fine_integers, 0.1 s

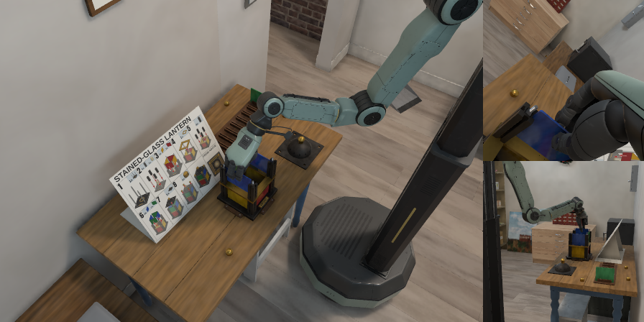R 431 471 203, 14 11 -98, 3 99 12, 0, tips 20 47 148, 30 64 150, 8 64 150, -14 52 67. Base. Camera -16 1113 1285, 34 -51 -79, -82 -57 1
43094,47142,20271,508,29991,1732,0,1968,4728,14829,2992,6376,14962,801,6417,14973,-1375,5177,6720,0,0,0

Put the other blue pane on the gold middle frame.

43107,47164,18800,527,29980,1747,0,2211,6477,14189,2808,5447,14580,684,5545,14560,-1373,5181,6712,3,-2,-1
